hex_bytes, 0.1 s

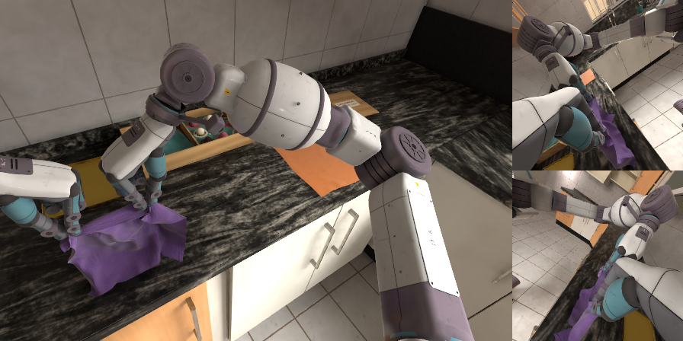R -181 435 355, 0 100 -1, -84 -1 -53, 0, tips 22 48 154, 25 67 156, 9 56 79. L -293 435 286, -1 100 1, -85 0 -53, 0, tips 22 -47 154, 26 -66 155, 8 -55 78. Base. Camera 662, 5 70 72, 100 -7 0

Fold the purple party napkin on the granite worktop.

7937F9868800800800FFF80080080080080080080080080079580386B800800800FFF800800800800800800800800800800800800
